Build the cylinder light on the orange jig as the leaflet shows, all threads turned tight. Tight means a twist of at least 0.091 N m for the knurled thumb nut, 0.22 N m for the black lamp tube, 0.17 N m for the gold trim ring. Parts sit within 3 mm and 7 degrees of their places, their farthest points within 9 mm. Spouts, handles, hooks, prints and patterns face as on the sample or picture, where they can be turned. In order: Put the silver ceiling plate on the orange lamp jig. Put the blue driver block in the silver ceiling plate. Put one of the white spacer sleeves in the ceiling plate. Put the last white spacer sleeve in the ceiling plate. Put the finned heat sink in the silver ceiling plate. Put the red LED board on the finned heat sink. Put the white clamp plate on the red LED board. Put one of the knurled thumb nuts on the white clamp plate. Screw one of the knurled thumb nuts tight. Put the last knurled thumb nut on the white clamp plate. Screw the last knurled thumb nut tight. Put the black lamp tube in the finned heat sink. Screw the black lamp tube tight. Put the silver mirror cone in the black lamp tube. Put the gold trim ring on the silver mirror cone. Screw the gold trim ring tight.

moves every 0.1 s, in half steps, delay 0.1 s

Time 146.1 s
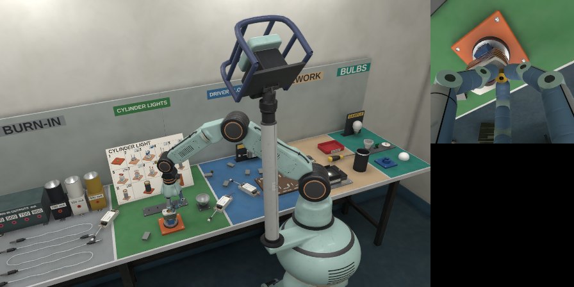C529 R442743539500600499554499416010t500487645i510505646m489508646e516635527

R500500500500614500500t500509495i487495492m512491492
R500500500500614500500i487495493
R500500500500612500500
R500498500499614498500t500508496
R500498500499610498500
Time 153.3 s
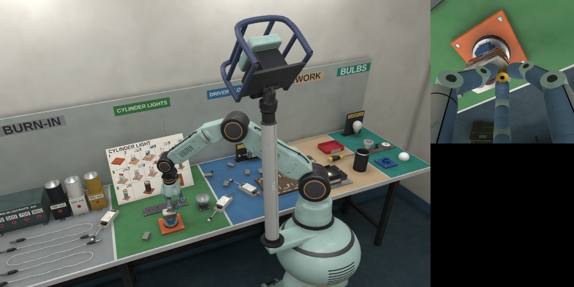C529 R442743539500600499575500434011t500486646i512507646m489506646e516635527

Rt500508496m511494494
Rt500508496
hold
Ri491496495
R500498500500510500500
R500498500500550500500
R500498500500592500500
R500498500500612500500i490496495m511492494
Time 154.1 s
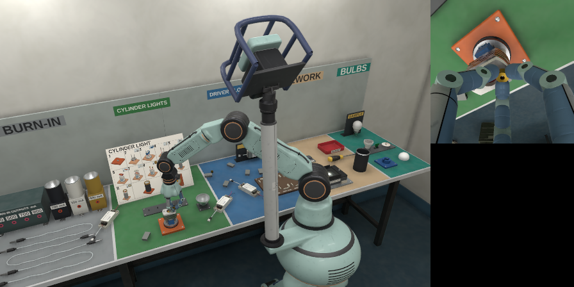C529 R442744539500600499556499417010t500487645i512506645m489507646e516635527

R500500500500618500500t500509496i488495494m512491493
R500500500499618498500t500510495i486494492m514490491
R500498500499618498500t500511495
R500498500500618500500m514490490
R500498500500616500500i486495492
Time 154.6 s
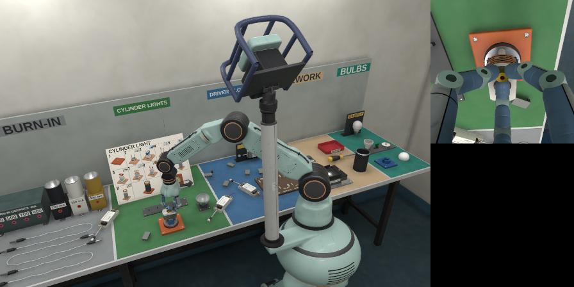C529 R442744539500600499451499413009t500488646i512505645m489507646e516635527

R500500500500616500500
R500500500500616500500
R500498500500620500500
R500498500500616500500
R500500500500618500500
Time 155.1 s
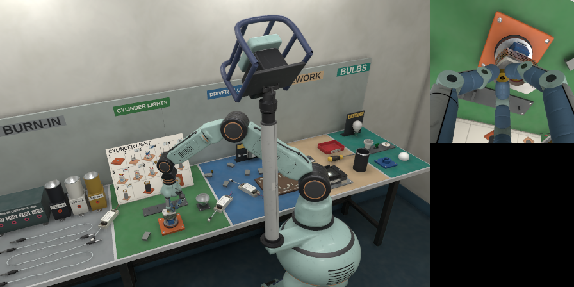C529 R442744539500600499400500505009t500488646i512505645m490507646e515636527

R500500500500614500500
R500498500498606501500i485496492m514489490
R500498500498590501500
R500498500500580500500t500507496i489500495m508490494
R500498500500572500500
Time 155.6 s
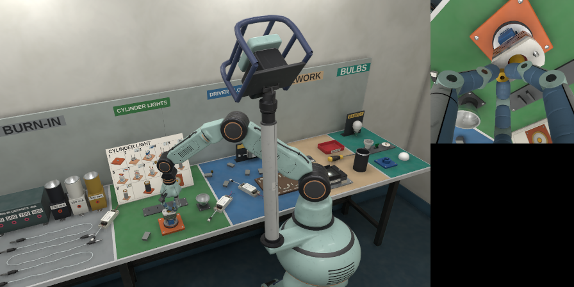C529 R441744539500600499446501584009t500488646i512505645m490507646e515636527

R502498499500568500500
R502500499500564500500i491497496m507490495
R500500500500562500500
R500500500500560500500
R500500500500558500500
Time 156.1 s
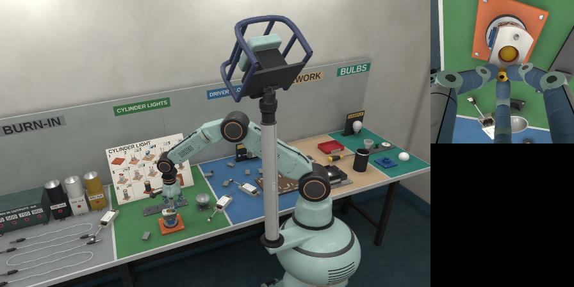C529 R442743539500600499506501600009t500487646i511507645m491507646e516635527

R500500500500554500500t500510495i489495494m507489493
R500500500500534500500t500511495i487494493m509488493
Rt500509496i487495493m508493494
Rt500510495i485494492m510493494
Rt500511494i484493491m512493493
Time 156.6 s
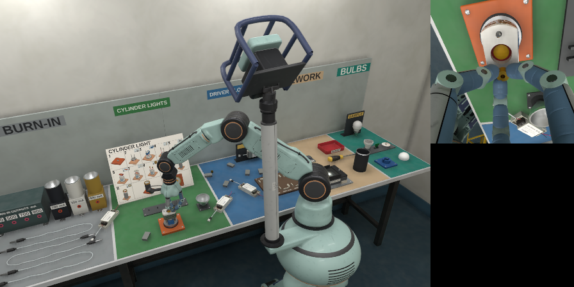C529 R442743539500600499536501593009t500487646i512507646m490503645e516635527

R498500501500504500500t500512494i483492490m513493492
R498500501500518500500t500513493i482492489m514492491
R500500500500534500500
R500500500500542500500
R500500500500544500500
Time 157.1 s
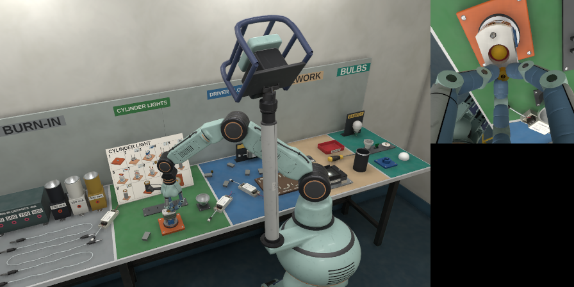C529 R442743539500600499555501584008t500488645i513506646m490503645e516635527

R500500500499544498500
R498500501499540498500t500510495i485494492m510494494
R498500501500526500500t500503498i494499497m503497498
Rt500499500i500502500m498499500
Rt500497500i502503500m497499500
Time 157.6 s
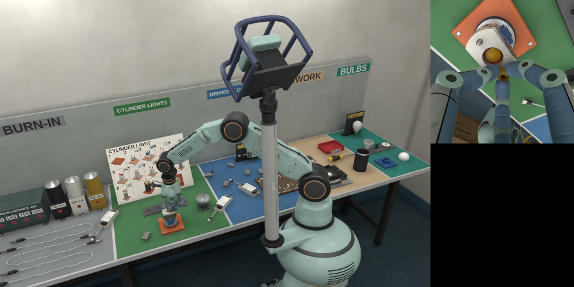C529 R442743539500600499576501565011t500487646i514505646m489506646e515636527

Rt500495500i504504500m496500499
hold
Rt500498500i502501500
hold
Rt500499500i500501500m498502500
Rm497503501
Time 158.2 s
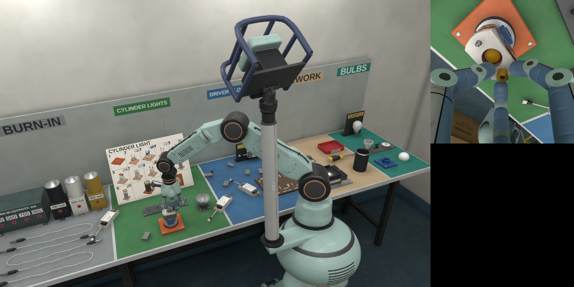C529 R441743539500600499575501566020t500482646i517509646m485507645e515636527

Rt500498501i500501501
hold
Ri500501501m499502501
R501496502t500499500i500501500
R502478504
R506460512500496500500
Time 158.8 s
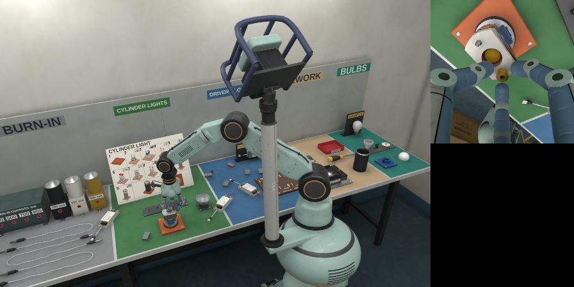C529 R442743539500600499575501566024t500480646i517510647m483510646e516635527

R519460542500480500500
R533470573500460500500t500499500i502501500m498501500
R540482594500434500500
R541494598500414500500t500499500
R542500600500404500500
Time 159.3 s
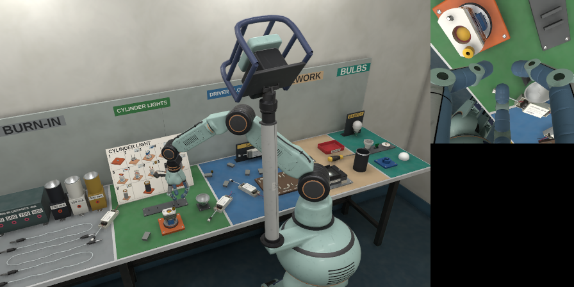C529 R449735556500600499546501589027t500479646i519511647m481511646e523630535

R543502597502402499500
R542506600502400499500
R541508598502400499500
R541510598502402499500
R542512600500400500500
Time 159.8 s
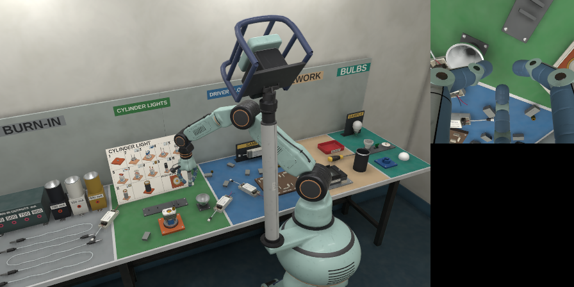C529 R460736582500600499457501590028t500478646i519511647m481511646e529632547

R542514600500400500500
R541516598502400499500
R540518596502400499500
R541522593502402499500
R540524594502402499500
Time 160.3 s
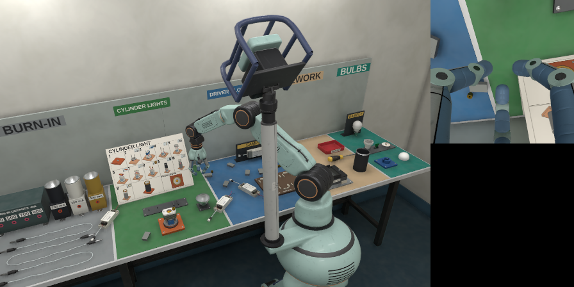C529 R472740609500600499402500519028t500478646i519511647m481511646e532641561

R540528596502400499500
R539532593500402500500
R539536590500402500500
R534538579502412499500
R528540567502424499500
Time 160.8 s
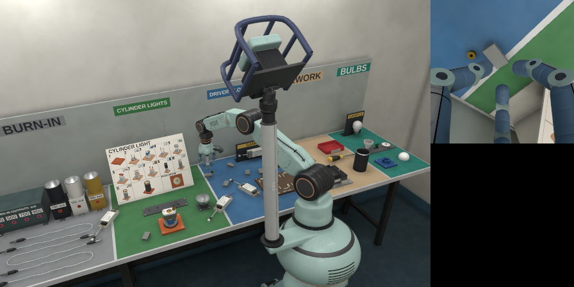C529 R483749635500600499425499434028t500478646i519511647m481511646e535657574

R519538546500438500500
R513532529501454502500
R505518513503476501500
hold
hold
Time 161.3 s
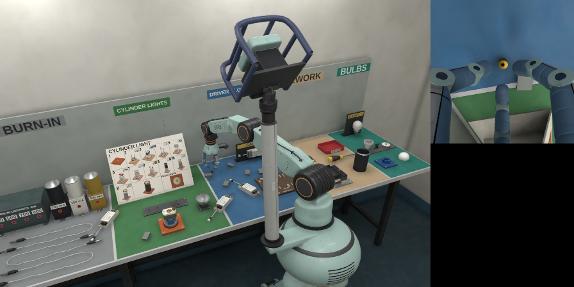C529 R487757644500600500460500408028t500478646i519511647m481511646e536667578

hold
R496516497
R493530495
R494534496
R497530499
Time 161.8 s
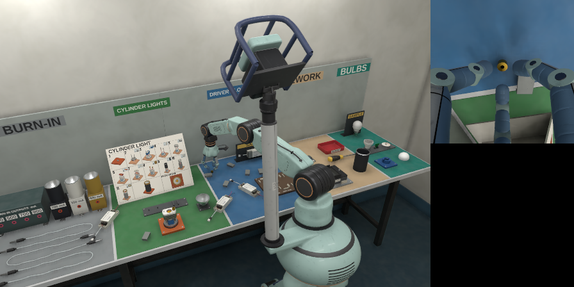C529 R486761643500600500460500409028t500478646i519511647m481511646e535670578

R500526500
R500522500
R498512501
hold
hold
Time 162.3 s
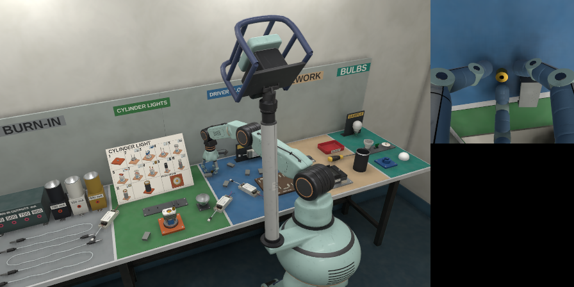C529 R485766643500600500459500409028t500478646i519511647m481511646e535673578

Rt500505500i496497500m504498500
hold
Ri496497500m504498500
Rt500505500i495498500m504497500
Rt500505500i495498500m504497500
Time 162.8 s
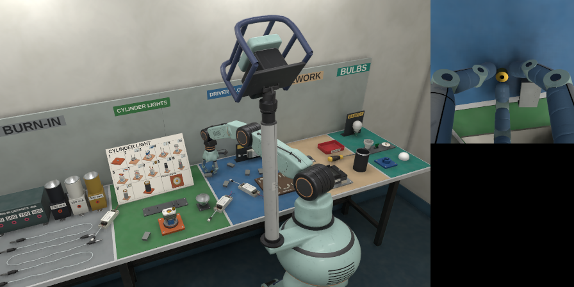C529 R485766643500600500459500409018t500484646i515508647m485509646e535673578

Ri495498500m504497500
Rt500505500i495497500m504498500
Rt500501499i498498499m502499499
Rt500504497i494496496m506497496
Rt500507496i490494494m510494494
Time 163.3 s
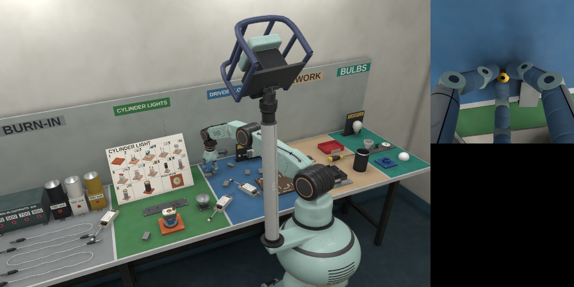C529 R485766643500600500459500409011t500487646i512507647m488507647e535673578

Rt500509496i489494494m511494494
hold
Rt500507496i490495494
hold
hold
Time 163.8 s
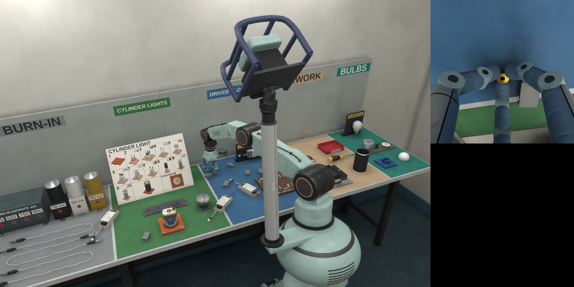C529 R485766643500600500459500409009t500488646i511506646m488507646e535673578

R500490500
R499478498
R495466489500498500500
R489458479500494500500
R483454462500490500500
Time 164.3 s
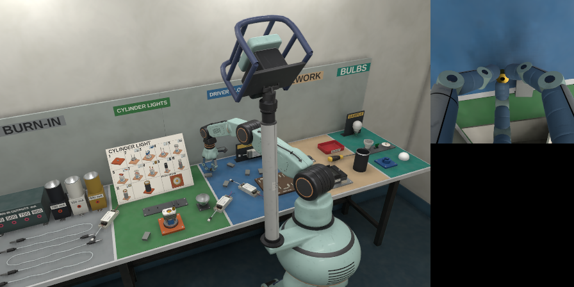C529 R484760641500600500461500408009t500488645i511506646m488507646e535666576

R473452448500484500500
R466450434499474498500
R461450424499464498500
R459456420498462501500t500507497i490496495m510493494
R456458415498460501500
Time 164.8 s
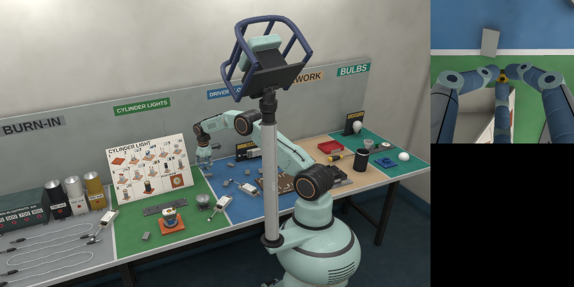C529 R475747623500600500486500401009t500488645i511506646m488507646e532649566

R455464413499460498500
R454468411499460498500
R454472411498460501500
R454474411498460501500
R452478408499460498500
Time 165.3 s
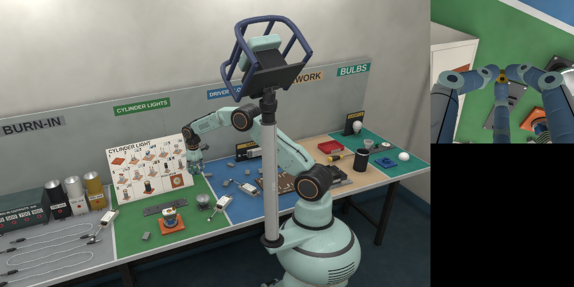C529 R462738599500600500524500403009t500488646i510506646m487506646e528638554

R452482408499460498500
R452484408498460501500
R453488409498460501500
R454492411500460500500
R451494408500460500500m512495494
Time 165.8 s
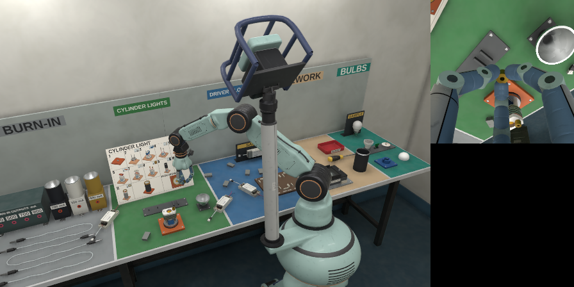C529 R448734571500600501562500422009t500488646i510506646m487506646e522635541

R451498408498460501500
R452500408498460501500
R453504409500462500500
R453508409500462500500
R458514418498464501500
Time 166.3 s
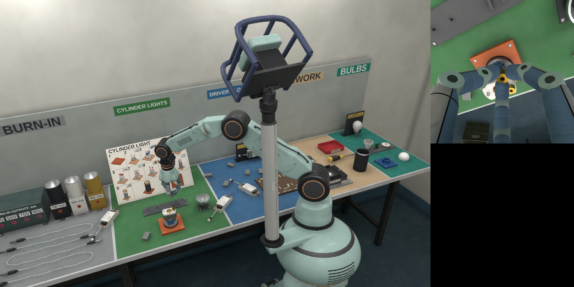C529 R435735546500600500586500450009t500488646i510506646m488507646e515638530

R463518433498468501500
R474522453500476500500
R484522468500484500500
R492514484498492501500
hold
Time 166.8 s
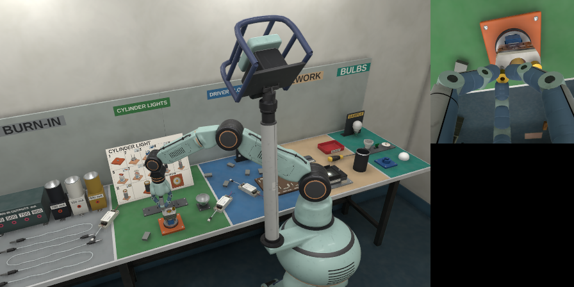C529 R430740536500600500594500465009t500488646i510506646m488507646e510643524

hold
hold
hold
R502506499
R504512498503498501500
R502514499
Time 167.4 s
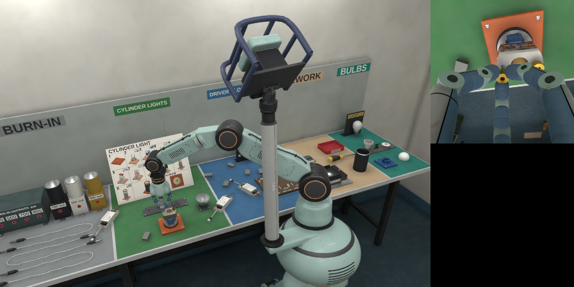C529 R430741536500600500594500465009t500488646i510506646m488507646e510643524

R500510500t499507497i491496495m511493493
R500510500
R500508500
hold
hold
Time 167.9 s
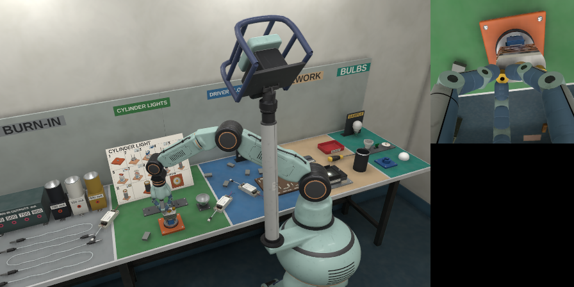C529 R430743536500600501594501465009t500488646i510506646m488506646e509644524

R500502500498548501500t499508496i490495494m513493493
R500502500497594499500t499509496i489494494m514493493
R500502500497612499500t499509496i488494494
R500502500500610500500t499509495m514492492
R500502500500610500500t499509496i488495494
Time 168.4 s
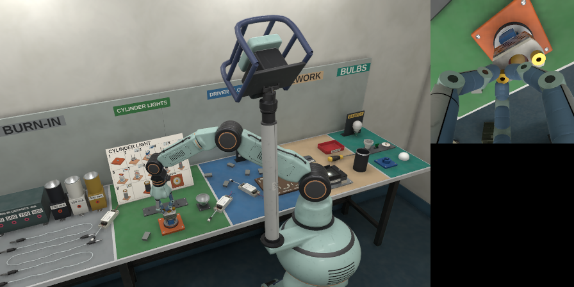C529 R431743536500600499544500410009t500489646i511506646m488507646e509644525

R500502500500612500500t499509496
R498502501500612500500
R498502501500610500500
R498502501500610500500
R498502501500612500500
